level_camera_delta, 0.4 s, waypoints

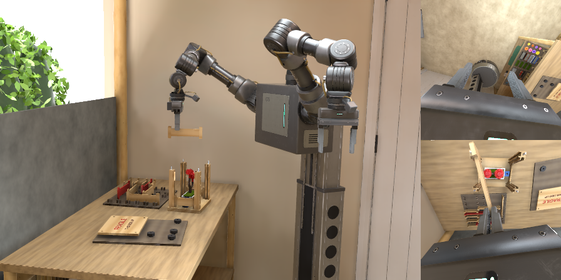R -141 270 2121, 0 100 0, 0 0 -100, 5. L 380 235 1418, 1 100 0, -100 1 7, 80. Base. Camera 618, 0 15 99, 100 -2 0

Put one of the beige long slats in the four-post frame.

R534500496500553499495 L500500500500500500500
